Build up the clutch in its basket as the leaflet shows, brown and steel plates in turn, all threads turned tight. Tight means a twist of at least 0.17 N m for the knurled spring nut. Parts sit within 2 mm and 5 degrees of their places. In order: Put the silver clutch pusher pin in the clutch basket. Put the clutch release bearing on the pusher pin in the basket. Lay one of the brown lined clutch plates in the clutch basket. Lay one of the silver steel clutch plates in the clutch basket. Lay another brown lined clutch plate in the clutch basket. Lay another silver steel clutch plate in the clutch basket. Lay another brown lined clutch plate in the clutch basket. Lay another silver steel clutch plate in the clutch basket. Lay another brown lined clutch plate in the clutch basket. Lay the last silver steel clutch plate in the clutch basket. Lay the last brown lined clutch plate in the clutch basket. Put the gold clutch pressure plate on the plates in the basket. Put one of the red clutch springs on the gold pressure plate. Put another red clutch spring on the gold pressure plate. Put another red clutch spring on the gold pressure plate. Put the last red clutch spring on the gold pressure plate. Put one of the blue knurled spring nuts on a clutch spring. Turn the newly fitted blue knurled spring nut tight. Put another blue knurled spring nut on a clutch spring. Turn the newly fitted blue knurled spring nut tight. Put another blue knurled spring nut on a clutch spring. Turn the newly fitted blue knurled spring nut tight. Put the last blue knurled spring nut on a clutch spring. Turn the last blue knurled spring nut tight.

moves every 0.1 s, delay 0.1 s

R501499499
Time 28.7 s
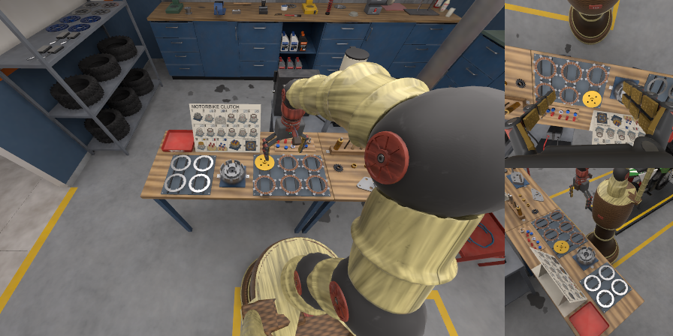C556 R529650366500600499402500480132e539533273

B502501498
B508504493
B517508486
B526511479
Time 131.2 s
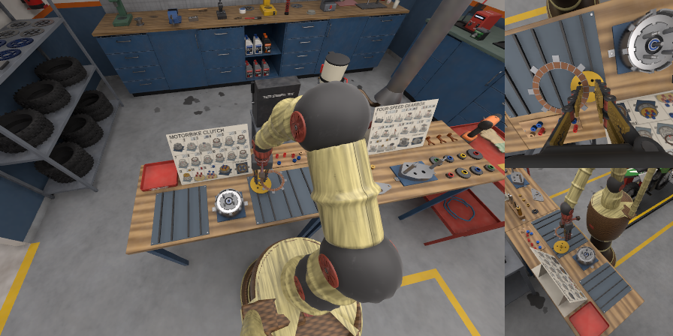C556 R506699364501600500400501498025e527549302

R450491476499494501500
R449494476499494501500
R449496475500494501500
R449498475500494501500
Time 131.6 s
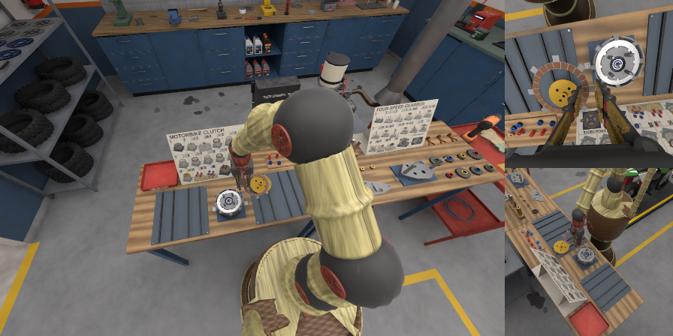C556 R485697355501600500401501490025e519547296

R449498475500495501500
R449500476499495502500
R449504477499496502500
R459514480499497501500
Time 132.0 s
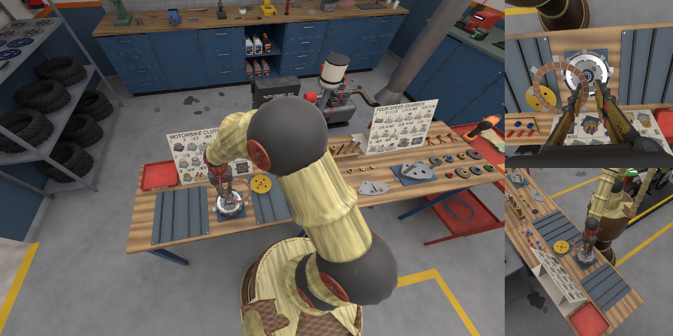C556 R464697345501600500402501482025e510548292

R473526487
R487530493
R496524497
R500514499
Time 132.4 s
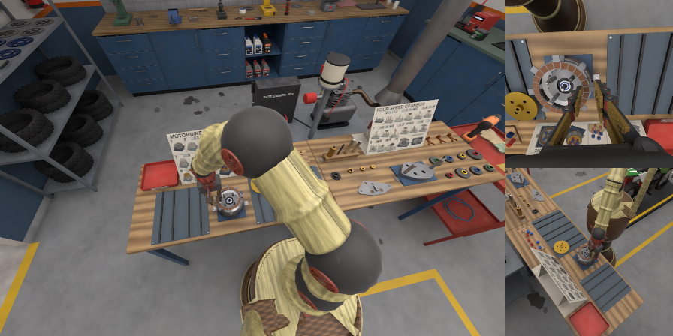C556 R454707340501600500402501481025e501554295

hold
R501500499
hold
hold
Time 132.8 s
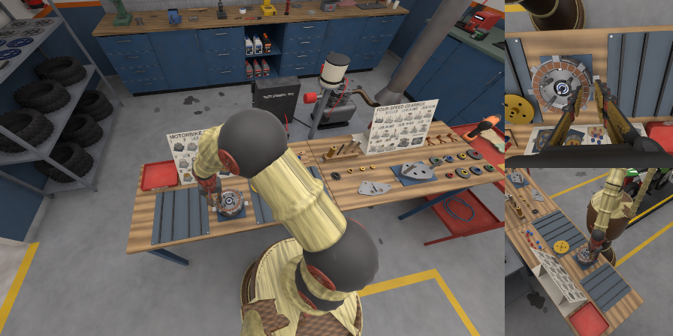C556 R454710340500600500402500481025e499556296

hold
hold
R503498500
hold
R502498500
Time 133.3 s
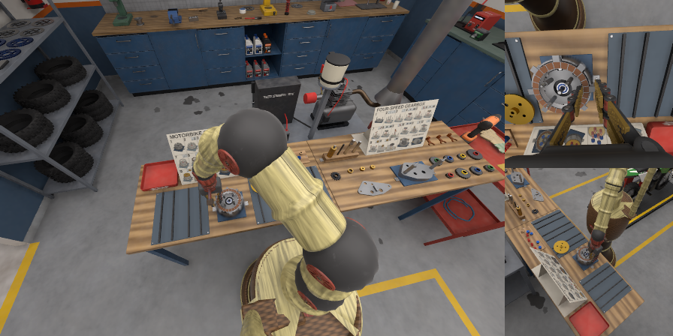C556 R454710340500600500402500481025e499556296

hold
hold
R501501499
R501504499
R501506499
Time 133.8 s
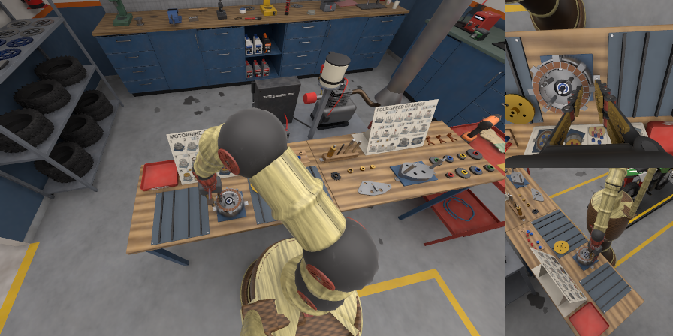C556 R454710340500600500402500481025e499556297

R501505499
R501502499
hold
R501498499
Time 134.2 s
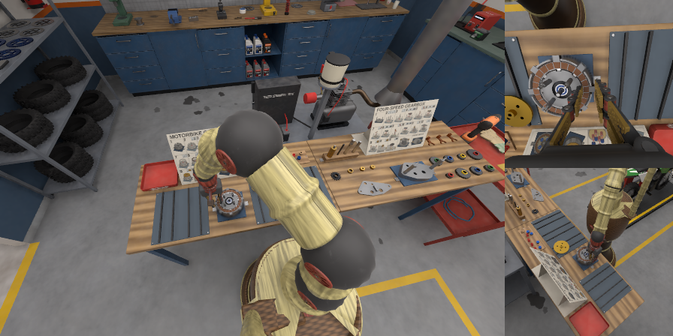C556 R454713340500600500402500481025e498558298

hold
R501498499500500500510
R501498499500500500508
hold
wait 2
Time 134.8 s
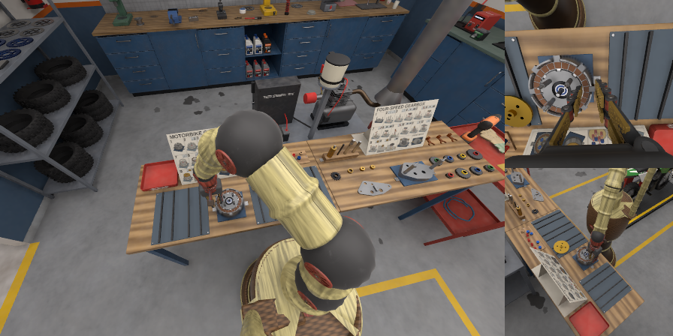C556 R454713340500600500402500481031e498558298

hold
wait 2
R501489499500500501540
R502479500500500501540
R506465503500500500540
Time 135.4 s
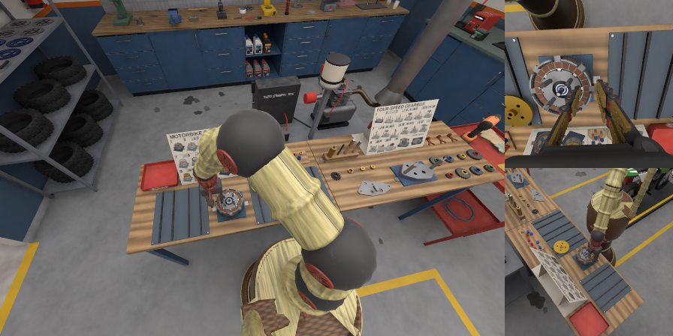C556 R454710340500600500402500481034e499557297

R513460505500499499540
R526467514500499500540
R538480522500499500540
R546492528500498499540
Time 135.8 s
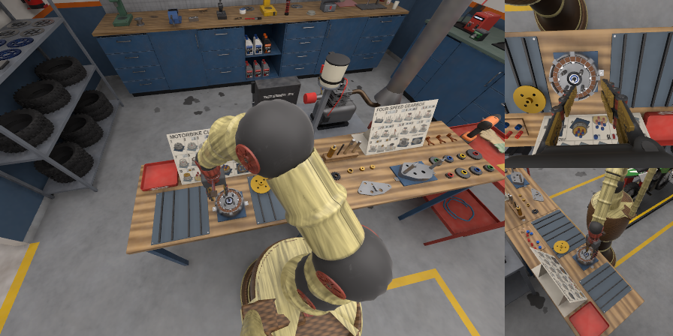C556 R461697345499600500402499480057e507549293

R547498529500498499540
R548500528500497499540
R547501528500497499540
R547505527501497499540
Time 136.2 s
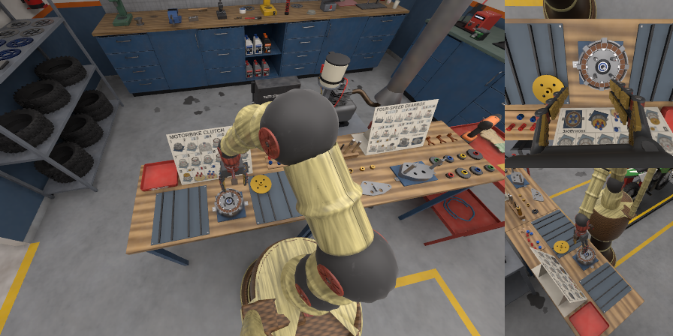C556 R479696356499600499403499476093e515548296

R546512527501498499535
R544521525501498499500
R540528523501497499500
R536535520501497499500
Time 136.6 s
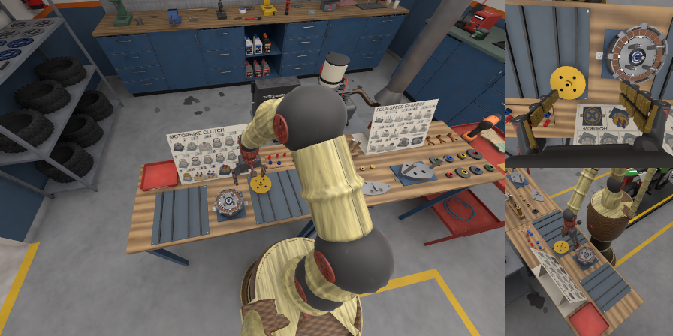C556 R496703367499600499404499473127e521551304

R532538518501498499500
R527537514501498499500
R521531511
R513524506
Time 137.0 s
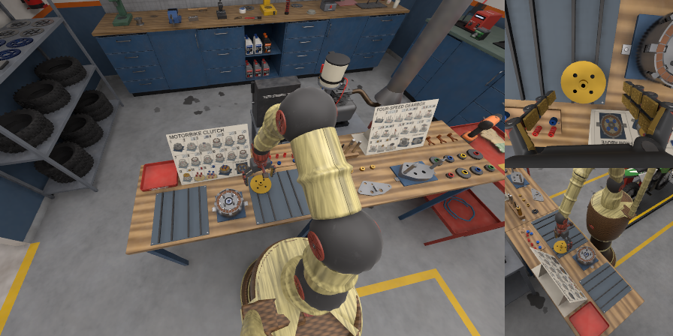C556 R508718374499600499405499469132e524560316

R506518501
R502509499
hold
hold
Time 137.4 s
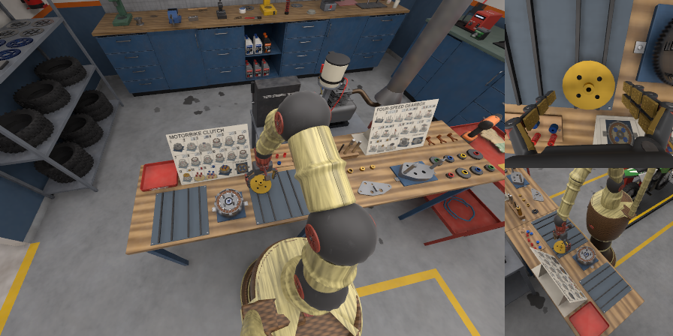C556 R510724375500600500405500469132e524565321

hold
R501508500500499500500
R502516500
R502518499
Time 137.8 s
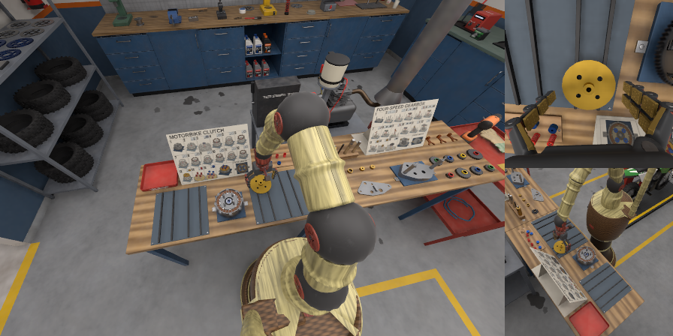C556 R510727376500600500405500469132e524566323

R501513499
R501507498
hold
hold
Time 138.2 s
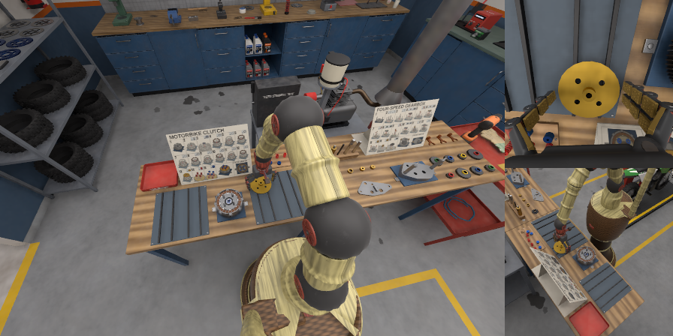C556 R510732375500600500405500469132e523570325

hold
R501498500500500500484
hold
hold
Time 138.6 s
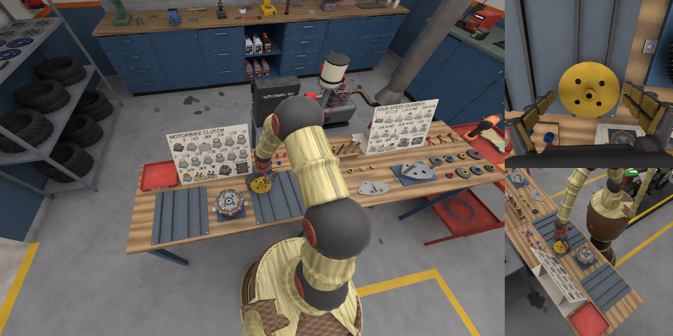C556 R510732375500600500405500469132e523570326

hold
hold
hold
hold
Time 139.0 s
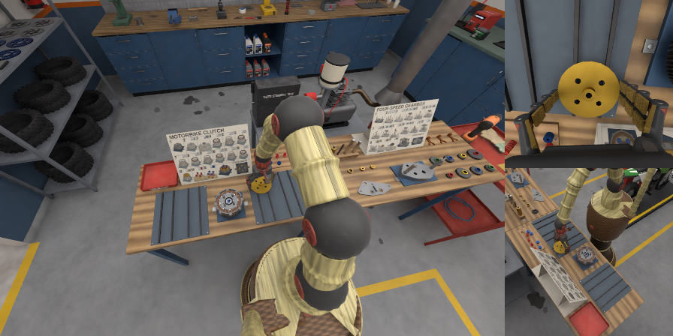C556 R510732375500600500405500468120e523570325

R501499499500500500493
R501497499
R501489499
R500479498
R494466494
R486458487
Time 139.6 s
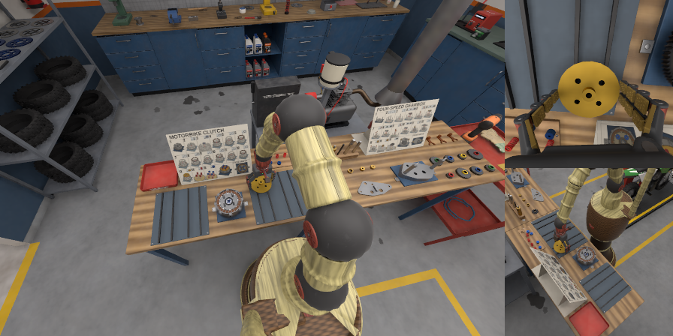C556 R510728375500600500405500468120e524568323

R478455482
R473458477499500500504
R468464474
R465469472499499501500
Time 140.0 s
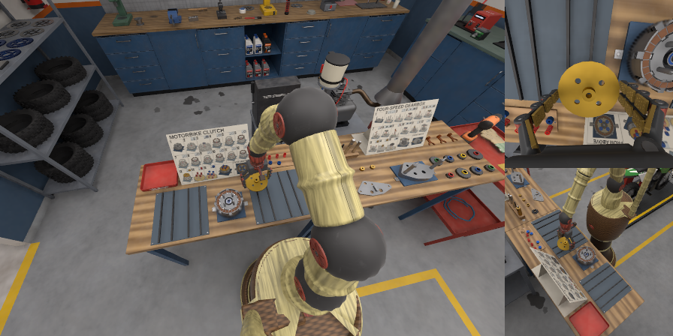C556 R502712369501600501405501469120e522556311

R463475471
R461480468
R459488467
R459494466
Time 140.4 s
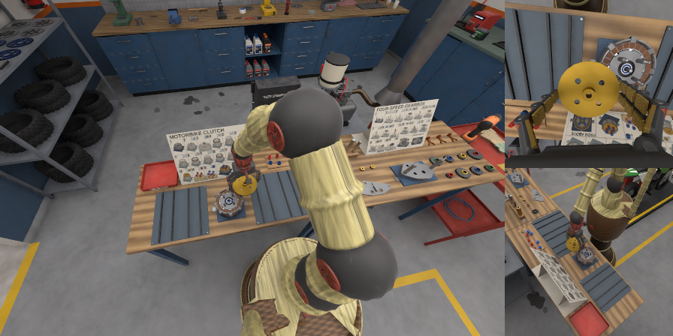C556 R487701357500600501405501468120e517550299

R463499470
R470502475
R482507484
R492509491
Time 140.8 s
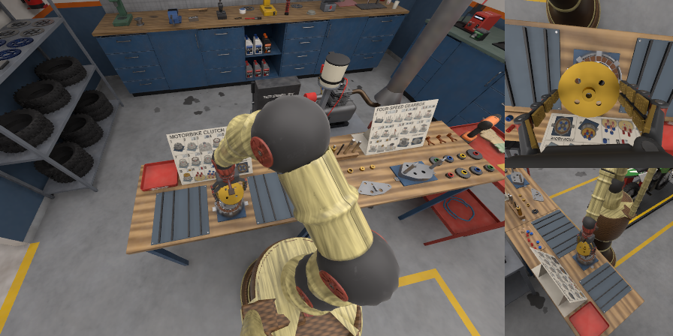C556 R472701346501600501405501468120e511549294

R498507497
R500501499
hold
hold
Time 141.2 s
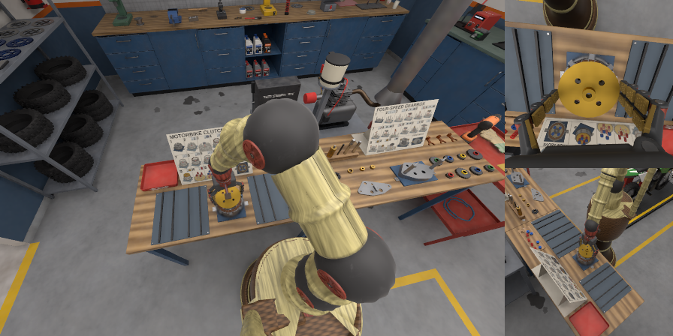C556 R469704343500600500405500468120e509551294

hold
R501503500
R501508501
R501511500
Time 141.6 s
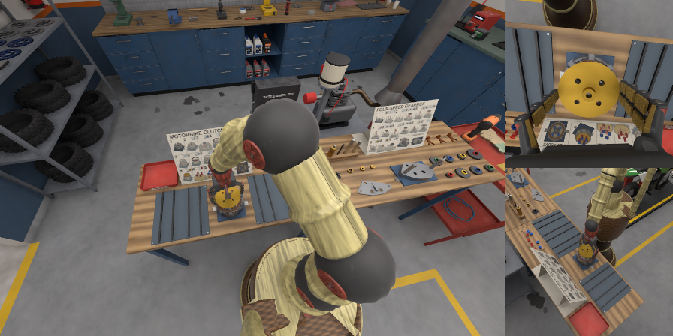C556 R469705343500600500405500468120e509551295

R501511500
R501511499
R502511498
R501511498
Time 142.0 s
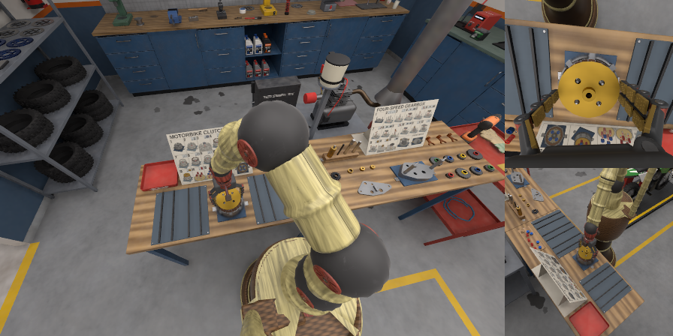C556 R469710344500600500405500468120e507554298

R501509499
R501504500
R501500500
hold
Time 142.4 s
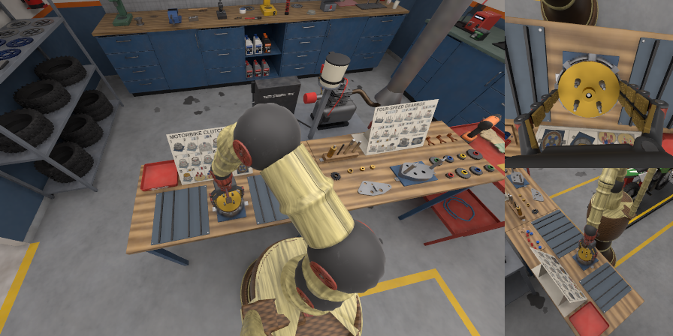C556 R469715343500600500405500468120e505556300

hold
R501498499500500500511
hold
hold
hold
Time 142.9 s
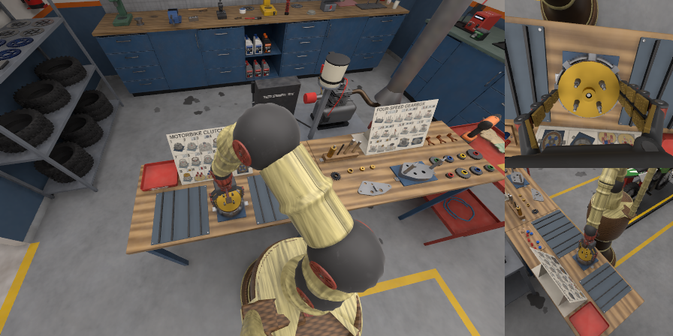C556 R469715343500600500405500468120e505556300

R502498499
hold
hold
hold
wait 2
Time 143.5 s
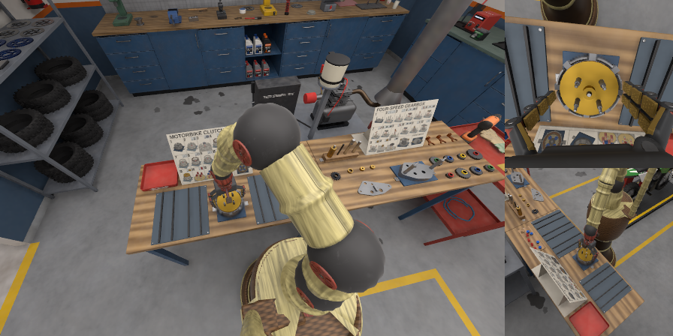C556 R469715344500600500405500468131e505556300

R501489499500500500460
R501478500500500500460
R503463502500500500460
R508457506
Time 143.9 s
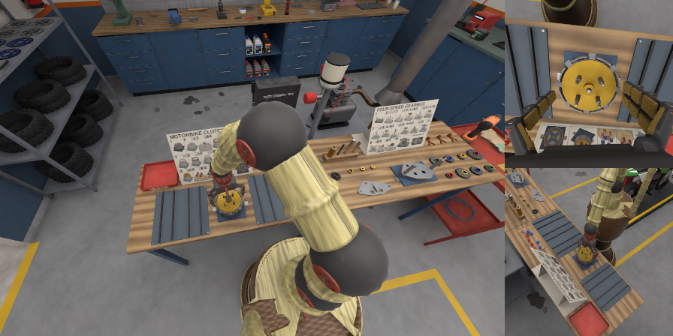C556 R469709344500600500405500468131e506554298

R519464519500500500460
R529479532500500500460
R535493540499500499460
R536500543500500499460
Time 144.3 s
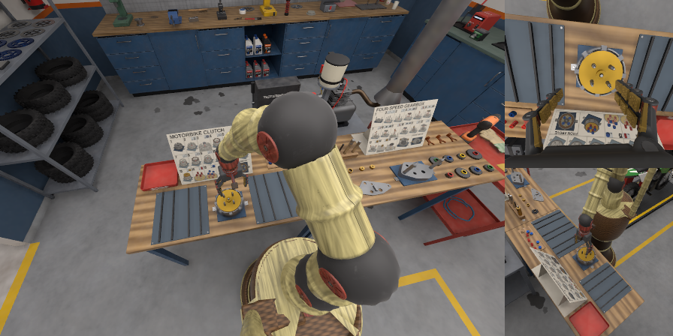C556 R477697354499600500405499467104e514548296

R537503542500500499460
R537503540501500499460
R537502541501500499460
R537503541501500499460
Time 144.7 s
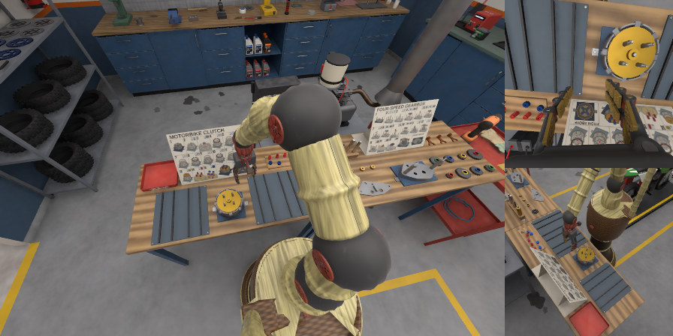C556 R491699370500600499405499467067e519551304

R535505543501500500466
R534507544
R533509544
R531511544
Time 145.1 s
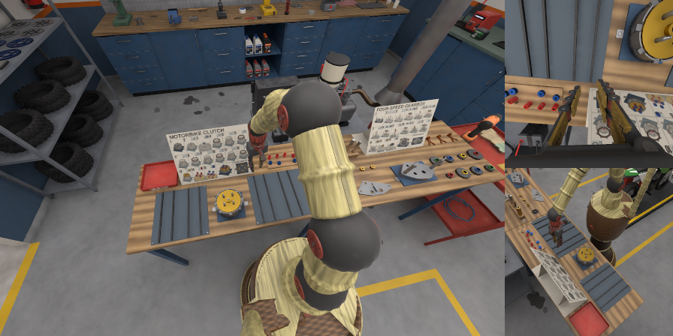C556 R505701388499600499406499467030e524556315

R529512544
R528513545501500499500
R528515545
R527515545
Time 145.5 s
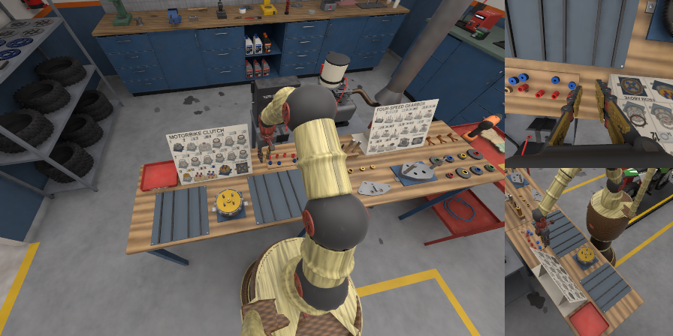C556 R516707406500600499405499467028e529565328

R523515539
R519513532
R512514518
R505513507
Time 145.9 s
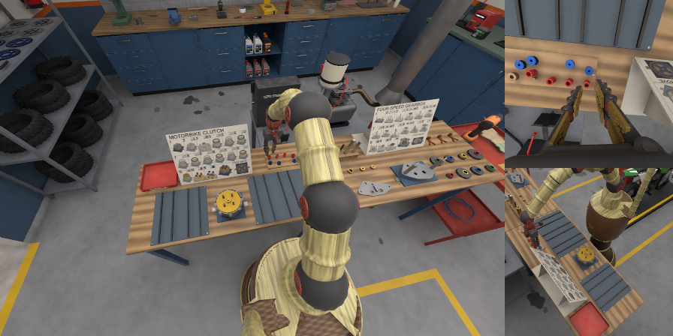C556 R524714421500600499405499467028e533577338

R501508500
hold
hold
hold
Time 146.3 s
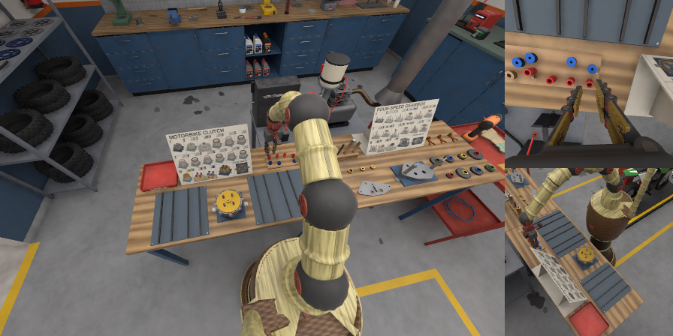C556 R525717422500600500405500467028e533580341

hold
R500499499
hold
hold
R500498499
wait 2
R500505498
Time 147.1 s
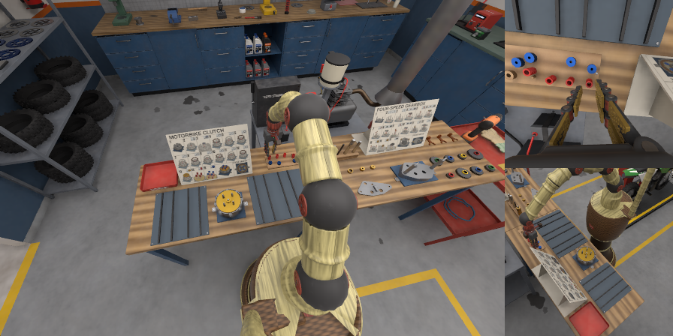C556 R525717422500600500405500467028e533580341

R500512498
R500517498
R500516500
R501514498
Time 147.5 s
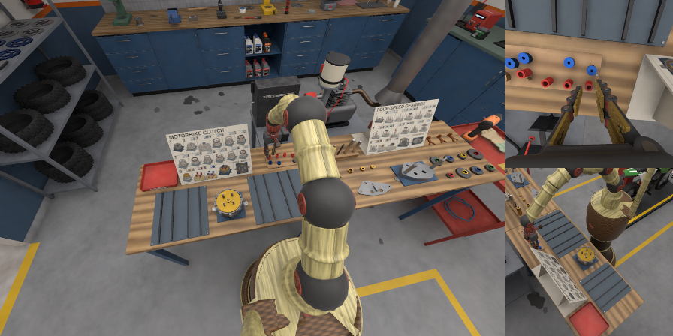C556 R525722422500600500405500467028e533583342

R501510498
hold
hold
hold
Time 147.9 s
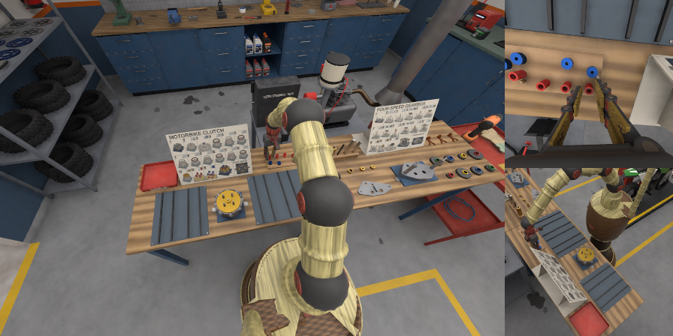C556 R525726422500600500405500467028e533586344

hold
R500499499500500500482
hold
hold
hold
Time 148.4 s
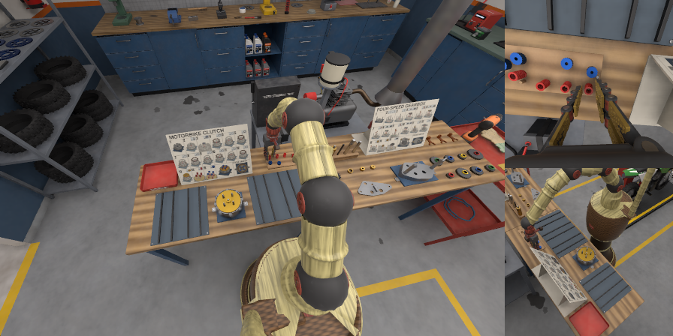C556 R525726422500600500405500467028e533586344

hold
hold
hold
hold
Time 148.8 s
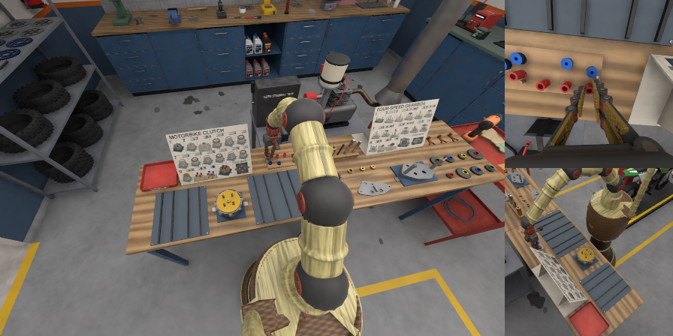C556 R525726422500600500405500467016e533586344

R501497499
R501488499
R500477498500500500490
R497462493
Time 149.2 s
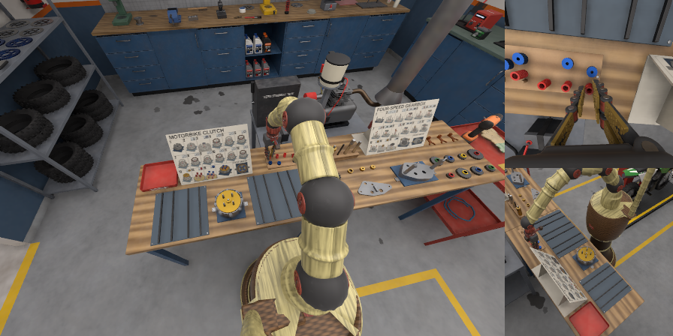C556 R525724422500600500405500467016e533585343

R493454485
R486457473
R480468461
R475477453
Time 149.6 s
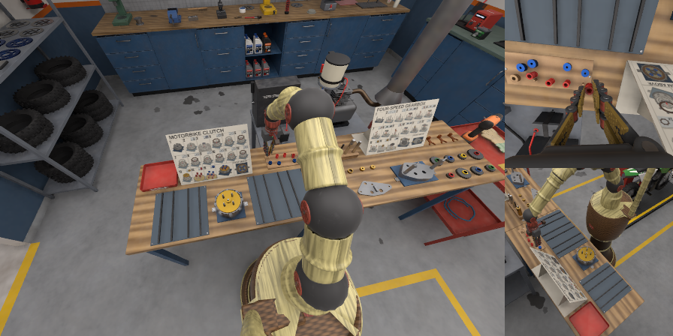C556 R520708414500600500405500467016e532572335

R473480452
R472483451
R472484451
R470486451
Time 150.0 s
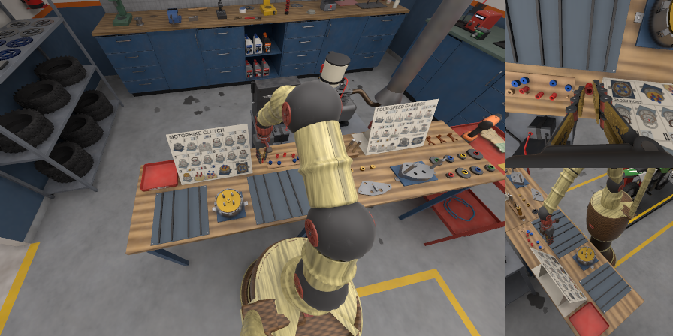C556 R509700395500600501405501467016e527560321

R469488452
R467490453
R466492453
R466494453
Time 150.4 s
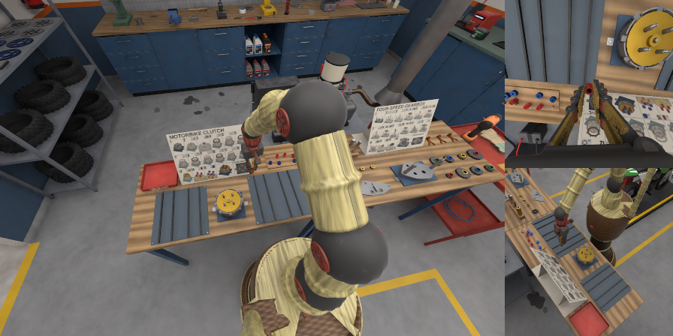C556 R496696376501600501405501467016e523552308

R465495454
R465495454
R464496454
R464496454
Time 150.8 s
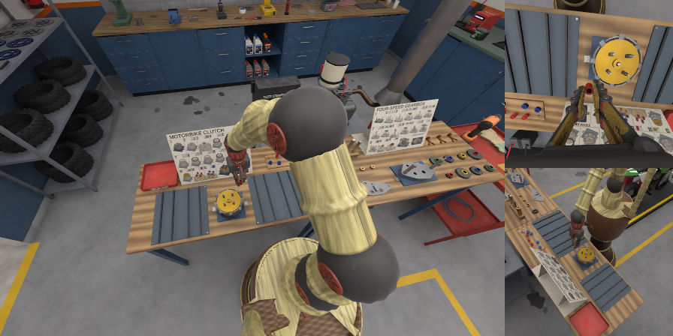C556 R482694358501600501405501467016e518548297

R465496455
R468498459
R473501465
R483506478
